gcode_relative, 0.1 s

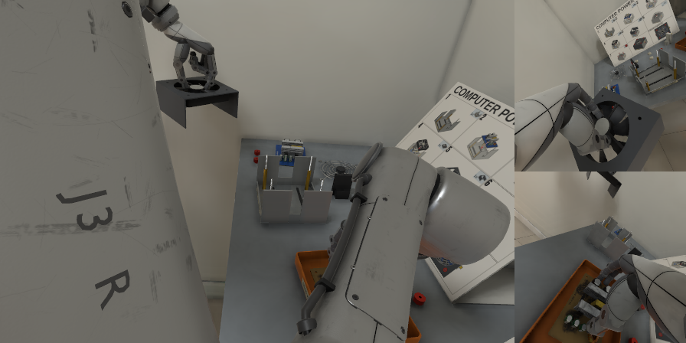R 392 -351 38, -3 0 -100, 66 75 -2, 77, tips 11 3 134, 26 97 135, 7 97 135, -11 44 70. L 530 163 208, 0 0 -100, -83 56 1, 22, tips 14 -24 134, 16 -75 135, 7 -49 67, -11 -47 60. Base. Camera -1 -447 438, 69 52 -50, 63 -77 7

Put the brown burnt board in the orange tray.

T1 G91 G1 X0.0 Y0.0 Z2.1 A0.0 B0.0 C0.0 S74.9
T2 G91 G1 X0.0 Y0.0 Z0.0 A0.0 B0.0 C0.0 S6.8
